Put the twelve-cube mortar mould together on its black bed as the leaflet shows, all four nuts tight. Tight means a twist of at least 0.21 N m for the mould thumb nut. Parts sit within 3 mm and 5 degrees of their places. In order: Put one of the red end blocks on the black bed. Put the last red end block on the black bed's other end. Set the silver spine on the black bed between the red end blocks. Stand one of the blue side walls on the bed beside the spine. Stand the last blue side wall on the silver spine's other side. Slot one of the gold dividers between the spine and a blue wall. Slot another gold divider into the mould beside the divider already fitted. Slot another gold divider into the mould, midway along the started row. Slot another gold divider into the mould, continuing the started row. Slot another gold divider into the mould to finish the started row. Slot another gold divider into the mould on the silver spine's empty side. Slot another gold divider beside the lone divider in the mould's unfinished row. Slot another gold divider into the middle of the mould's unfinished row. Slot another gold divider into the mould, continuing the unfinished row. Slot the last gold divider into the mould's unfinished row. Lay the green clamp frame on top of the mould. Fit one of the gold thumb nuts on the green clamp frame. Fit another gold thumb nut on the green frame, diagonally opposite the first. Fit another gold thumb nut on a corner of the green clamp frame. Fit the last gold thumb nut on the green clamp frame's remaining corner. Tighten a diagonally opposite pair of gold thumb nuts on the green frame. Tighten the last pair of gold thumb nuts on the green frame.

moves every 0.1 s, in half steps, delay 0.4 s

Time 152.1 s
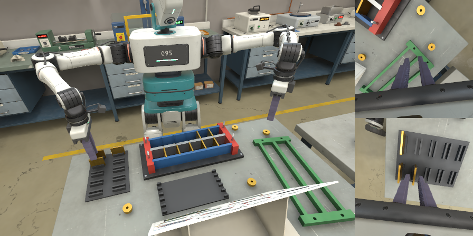C536 R414644387500600500522500402023e368568445 L597623409500600500551500586023e625561479

hold
R500504500
R500512500
R500522500
R500530500
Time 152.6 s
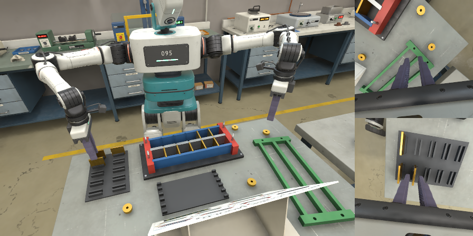C536 R414643386500600500522500402023e368568445 L597623409500600500551500586023e625561478

R500532500
R500532500
R499524502
R500514500
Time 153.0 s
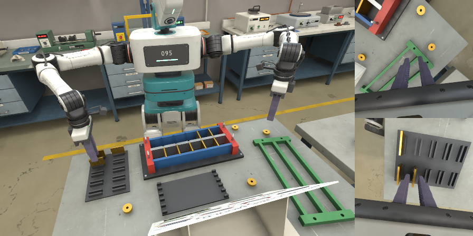C536 R414647386500600500522500402023e368568445 L597623409500600500551500586023e625561478

hold
hold
hold
R500500500500500500477
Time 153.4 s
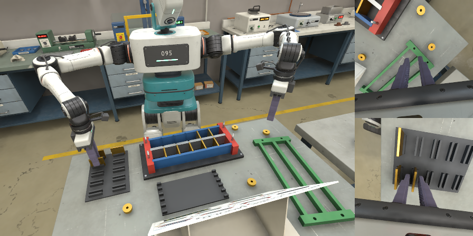C536 R414653386500600500522500402023e368571444 L597623409500600500551500586023e625561479

hold
hold
hold
hold
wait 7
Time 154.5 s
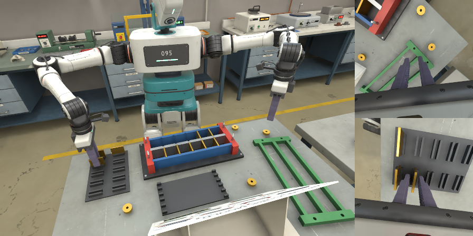C536 R414653386500600500522500402022e368571444 L597623409500600500551500586023e625561479

R500494500
R500484500
R500466500
R504446501
R519430504500492500500
R542422511500480500500e514464488
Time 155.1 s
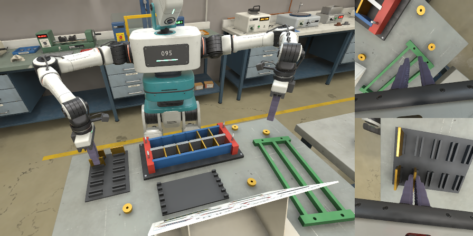C536 R414653386500600500522500402005e368571444 L597623409500600500551500586023e625561479

R563424516500470500500e523462479
R577434520500462500500
R589448521500458500500
R598462523500456500500
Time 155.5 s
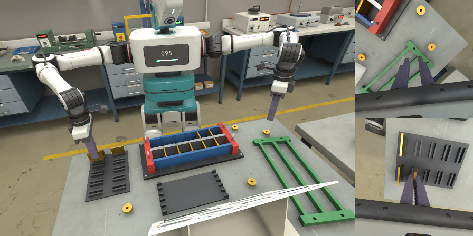C536 R416642387500600500524500403005e368568444 L596623409500600500551500586023e625561478

R601478525502452501500
R601490525501452498500
R601498525501452498500
R601500525501452498500e567488457
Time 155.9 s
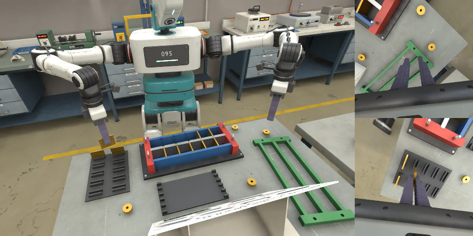C536 R433627391500600499550500413005e374561439 L597623409500600500551500586023e625562478

R603500526500452497500
R601500525498452499500
R601500525500452500500
R601502525501452498500
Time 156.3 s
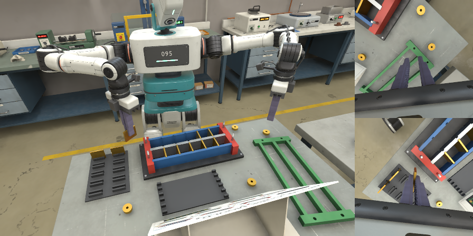C536 R455624397499600500578501438005e387558428 L597623409500600500551500586023e625562478

R601512525501452498500
R599524524498452499500e590506482
R593536522498456499500
R583542519498462499500
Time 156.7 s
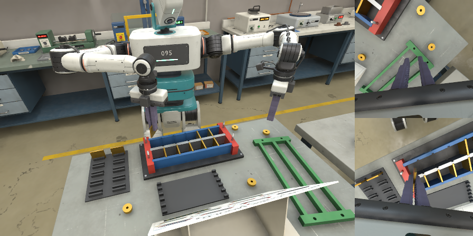C536 R478625403499600500596501471005e405557420 L597623409500600500551500586023e625561478

R561540515500472497500
R534528508500484497500
R513514502500492500500
R503506502
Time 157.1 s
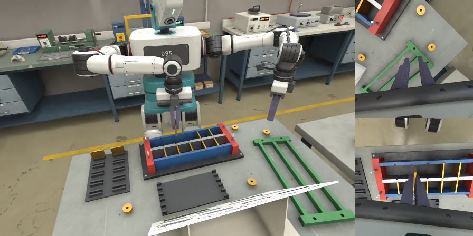C536 R500630408499600500600501507005e426559415 L597623409500600500551500586023e625561478

hold
hold
hold
hold
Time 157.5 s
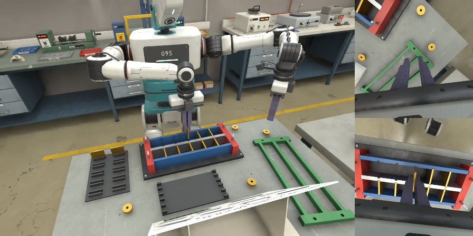C536 R509636410500600500597500522005e435563415 L597623409500600500551500586023e625561478

hold
hold
R498498499
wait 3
R502506501500500497500
R502514501
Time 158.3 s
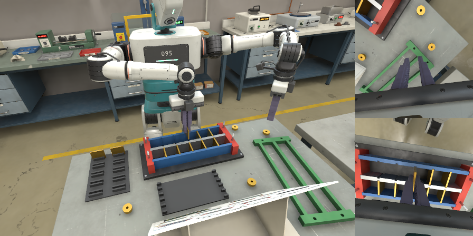C536 R509637410499600500598501522005e435563415 L597623409500600500551500586023e625561478

R499516502
R499518502
R502526501
R500536500
R500540500
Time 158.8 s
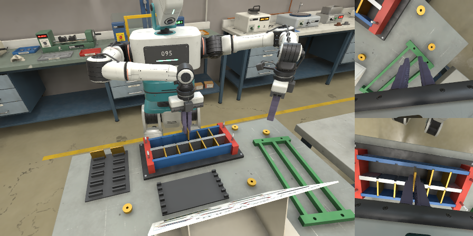C536 R509638410501600500598499522005e434564414 L597623409500600500551500586023e625561479

R500538500
R500530500
R500520500
R500510500
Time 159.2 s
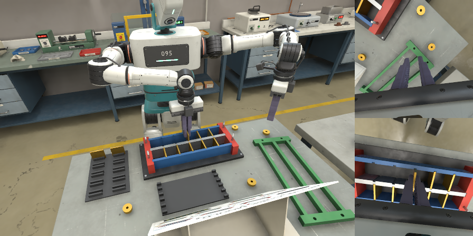C536 R509644410501600500597499522005e434567414 L597623409500600500551500586023e625561479

hold
hold
R500502500500500500518
hold
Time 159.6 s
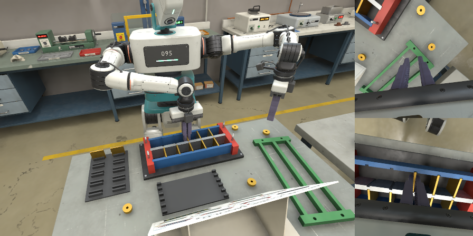C536 R509651411501600500597499522005e435571414 L597623409500600500551500586023e625561479

hold
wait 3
R500494500
R500484500
R500466500
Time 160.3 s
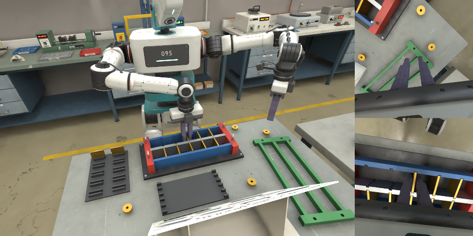C536 R509652411500600500597499522023e435571414 L597623409500600500551500586023e625561478

R500444500
R488432499502506501500
R472430497502516501500
R448444494500530500500
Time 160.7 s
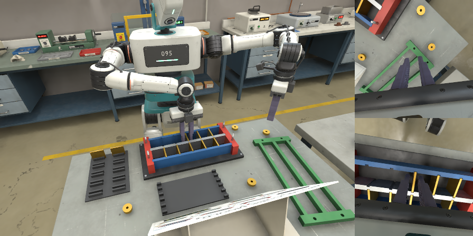C536 R509650411501600500597499522023e435570414 L597623409500600500551500586023e625561478

R420464490500546500500
R403480490500558500500
R396492490502562501500e400486521
R394500489502562501500e403490527
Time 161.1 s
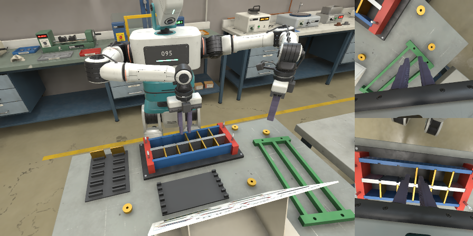C536 R506636410500600501599499517023e431563414 L597623409500600500551500586023e625561478

R394502489502562501500e405496534
R394504489502562501500e407500541
R394506489502562501500
R394514489500562503500
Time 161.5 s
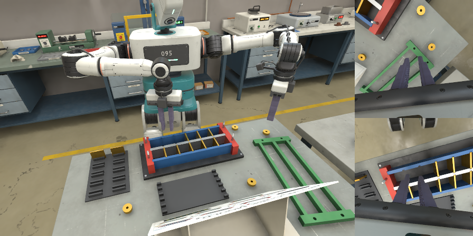C536 R486631408501600500597499475023e411559417 L597623409500600500551500586023e625561479

R397528488500560503500
R401540489502558501500
R406546490500556500500
R422542492500546503500
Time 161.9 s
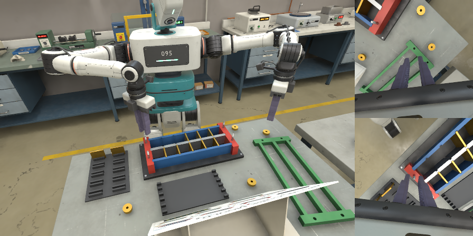C536 R462631405501600500574499433023e389559427 L597623409500600500551500586023e625561479

R448528494500530503500e475506527
R472516497500516500500
R491506498500506500500
R498502499
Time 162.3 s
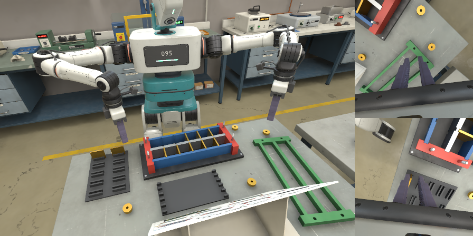C536 R440640403501600500537499407023e373565439 L597623409500600500551500586023e625561479

hold
hold
R500504500
R500510500
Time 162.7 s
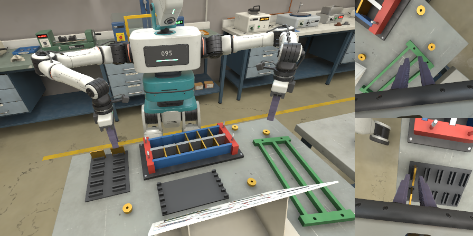C536 R432644402501600500522500402023e369566443 L597623409500600500551500586023e625561479

R500520500
R500530500
R500534500
R500532500
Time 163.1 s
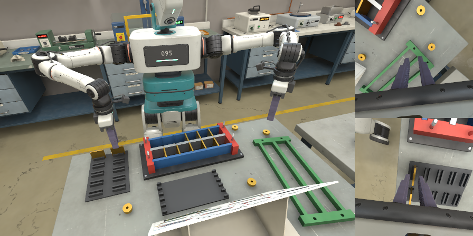C536 R432645402501600500522500402023e370566443 L597623409500600500551500586023e625561478

R500522500
R500512500
R500506500
hold
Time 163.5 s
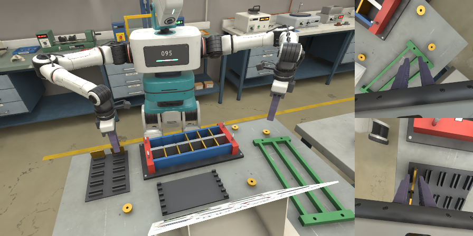C536 R432651402501600500522500402023e370569442 L597623409500600500551500586023e625561478

hold
hold
R500500500500500500477
hold
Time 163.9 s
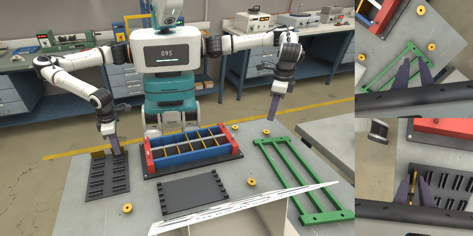C536 R432654402501600500522500402023e370570442 L597623409500600500551500586023e625561478

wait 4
R500494500
R500486500
R503470500
R504450501500498500500
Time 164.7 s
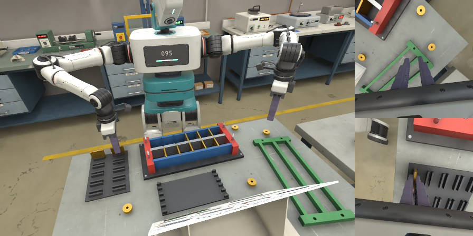C536 R432654402501600500522500402005e370570442 L597623409500600500551500586023e625561478

R516434502500488500500
R536426502500474500500
R555426503499462502500e531462471
R571432505500450500500e546458462
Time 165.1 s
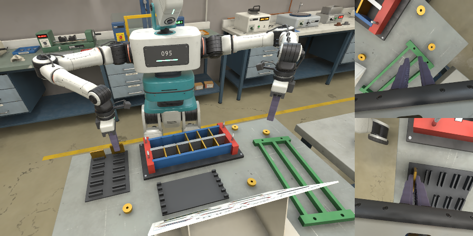C536 R433649402501600500522500402005e370569442 L597623409500600500551500586023e625561478

R581444508500442500500
R586458509500438500500
R590474507500436500500
R590488507500436500500
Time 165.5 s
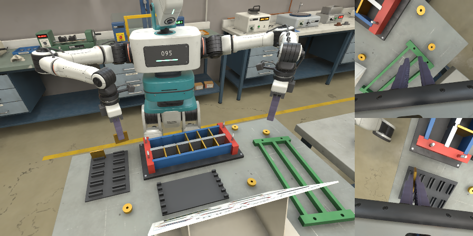C536 R442633403500600499544499410005e374562439 L597623409500600500551500586023e625561478

R591498508501436498500
R591504508501436498500
R590514507498436499500e579504467
R590526507498436499500e581510471
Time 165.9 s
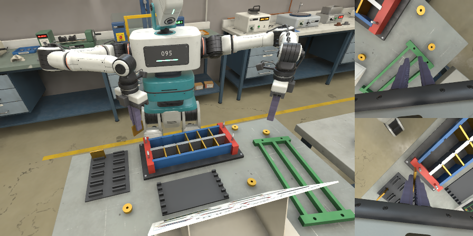C536 R461625404500600500581500441005e388557428 L597623409500600500551500586023e625561478

R582536506500442500500e573522475
R571542505501450498500e566522482
R549538504500464497500e543520489
R523526502498482499500
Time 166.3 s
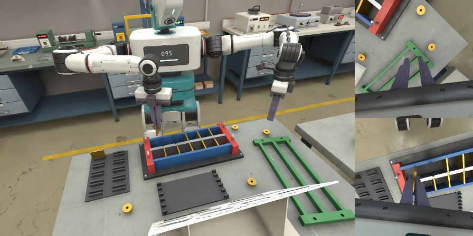C536 R482627406500600500599500488005e405557419 L597623409500600500551500586023e625561478

R507514500498494499500
hold
R500500500
hold
